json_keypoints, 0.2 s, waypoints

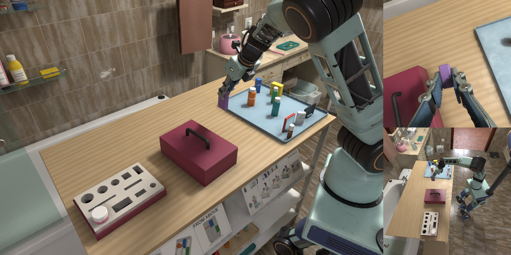R 502 -204 216, 47 -19 -86, -38 -93 0, 19. Base. Camera 126 610 706, 44 -67 -60, -85 -53 -3
{"arm": {"points": [445.5, -181.7, 319.7, 509.2, -186.3, 216.2, 494.5, -222.3, 216.1]}, "base": [0.0, 0.0, 0.000]}

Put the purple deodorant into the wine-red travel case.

{"arm": {"points": [465.4, -131.0, 322.0, 527.7, -138.3, 218.6, 516.6, -167.0, 218.5]}}
